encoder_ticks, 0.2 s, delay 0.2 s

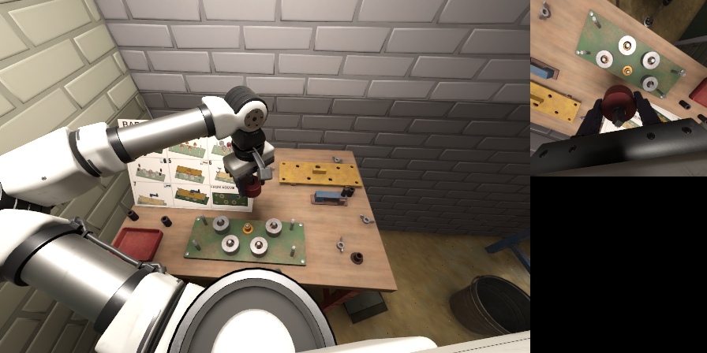R joints -67 106 76 133 69 89 82, 572 -18 212, 0 0 -100, -51 86 0, 52. Torso joints 640. Base. Camera 245 -11 629, 65 -8 -76, -13 -99 0
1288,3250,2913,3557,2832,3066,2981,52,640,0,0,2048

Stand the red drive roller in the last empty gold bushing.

1288,3252,2909,3558,2829,3067,2979,42,641,-10,-5,2048
